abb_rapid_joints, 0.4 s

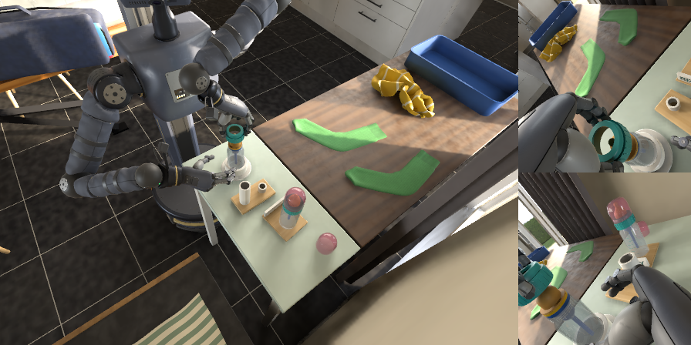R joints 16 46 -19 130 83 -49 52, 414 -62 102, -24 90 -37, 97 26 -1, 74, tips 15 2 125, 23 92 126, 6 91 126, -10 40 66, -21 39 59. L joints 139 2 -111 103 123 -97 154, 393 8 192, -2 -7 -100, -33 -94 7, 51, tips 15 -14 124, 24 -80 125, 5 -80 125, -10 -43 55, -22 -42 51. Torso joints 551. Base. Camera 868 -313 825, -41 38 -83, 62 78 5
T_ROB_R: MoveAbsJ [15.6,45.8,-18.8,129.9,82.8,-49.0,52.0], vmax, fine, tool0;
T_ROB_R: g_MoveTo 74.0;
T_ROB_R: Set_thumb [14.9,2.4,124.5];
T_ROB_R: Set_index [23.2,91.7,125.6];
T_ROB_R: Set_middle [6.0,91.2,125.6];
T_ROB_R: Set_ring [-10.1,40.1,66.0];
T_ROB_R: Set_little [-21.1,39.2,59.4];
T_ROB_L: MoveAbsJ [139.1,1.5,-110.8,102.8,123.0,-97.5,154.4], vmax, fine, tool0;
T_ROB_L: g_MoveTo 50.8;
T_ROB_L: Set_thumb [15.2,-14.0,124.5];
T_ROB_L: Set_index [24.5,-79.8,125.4];
T_ROB_L: Set_middle [5.3,-79.7,125.2];
T_ROB_L: Set_ring [-10.4,-43.4,55.4];
T_ROB_L: Set_little [-21.9,-41.6,50.8];
Set_torso [551.4];
Set_base [0.0,0.0,0.0];

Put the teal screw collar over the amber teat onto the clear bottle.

T_ROB_R: MoveAbsJ [16.0,38.3,-27.3,131.8,67.6,-48.5,59.2], vmax, fine, tool0;
T_ROB_R: g_MoveTo 65.2;
T_ROB_R: Set_thumb [14.9,10.0,124.5];
T_ROB_R: Set_index [23.7,88.3,125.6];
T_ROB_R: Set_middle [6.0,86.1,125.3];
T_ROB_R: Set_ring [-10.0,40.1,64.8];
T_ROB_R: Set_little [-21.2,39.2,58.2];
T_ROB_L: MoveAbsJ [137.2,0.8,-112.1,104.6,121.4,-95.0,156.6], vmax, fine, tool0;
T_ROB_L: g_MoveTo 35.9;
T_ROB_L: Set_thumb [18.2,-53.6,112.3];
T_ROB_L: Set_index [22.1,-58.2,121.4];
T_ROB_L: Set_middle [6.3,-58.7,119.2];
T_ROB_L: Set_ring [-10.6,-43.7,55.2];
T_ROB_L: Set_little [-21.5,-41.6,50.7];
Set_base [0.1,0.0,0.0];
